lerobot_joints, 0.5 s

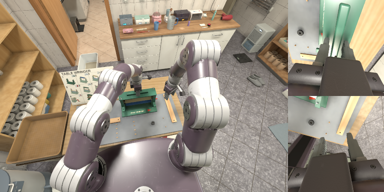R joints 12 26 29 97 0 29 -41, 434 -267 1131, 0 0 -100, 48 -87 0, 50. L joints -28 60 13 56 0 50 118, 529 -61 1088, 0 0 -100, 100 -1 0, 32. Torso joints 949. Base. Camera 13 -15 1812, 55 -10 -83, -18 -98 0
{"right_j1.pos": 11.6, "right_j2.pos": 26.3, "right_j3.pos": 28.8, "right_j4.pos": 96.5, "right_j5.pos": 0.0, "right_j6.pos": 28.5, "right_j7.pos": -40.6, "right_grip.pos": 53, "left_j1.pos": -28.2, "left_j2.pos": 60.4, "left_j3.pos": 13.4, "left_j4.pos": 56.5, "left_j5.pos": -0.2, "left_j6.pos": 49.7, "left_j7.pos": 117.8, "left_grip.pos": 34, "t1.pos": 948.7, "forward.pos": 0.0, "left.pos": 0.0, "turn_left.pos": 0.0}

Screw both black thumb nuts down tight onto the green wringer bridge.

{"right_j1.pos": 8.3, "right_j2.pos": 28.7, "right_j3.pos": 32.8, "right_j4.pos": 97.9, "right_j5.pos": 0.0, "right_j6.pos": 21.0, "right_j7.pos": -50.0, "right_grip.pos": 53, "left_j1.pos": -26.7, "left_j2.pos": 52.5, "left_j3.pos": 15.1, "left_j4.pos": 62.8, "left_j5.pos": -0.2, "left_j6.pos": 49.7, "left_j7.pos": 120.3, "left_grip.pos": 37, "t1.pos": 948.6, "forward.pos": 0.0, "left.pos": 0.0, "turn_left.pos": 0.0}
